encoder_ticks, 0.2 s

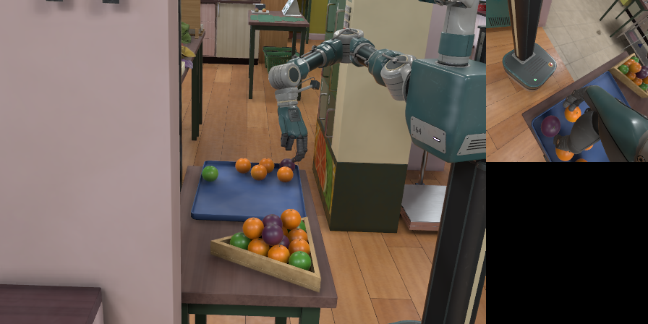R joints 54 99 -63 127 107 -73 -70, 301 -332 849, 2 -30 -95, -9 95 -30, 55, tips 15 12 125, 24 82 126, 6 82 126, -10 40 66, -22 39 60. Torso joints 596. Camera 973 1044 1419, -33 -87 -37, -94 34 3
2665,3172,1327,3492,3268,1216,1251,55,15,12,125,24,82,126,6,82,126,-10,40,66,-22,39,60,596

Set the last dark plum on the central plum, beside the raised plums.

2697,3178,1277,3488,3258,1225,1236,55,15,13,124,24,82,126,6,82,125,-10,40,65,-21,39,60,596
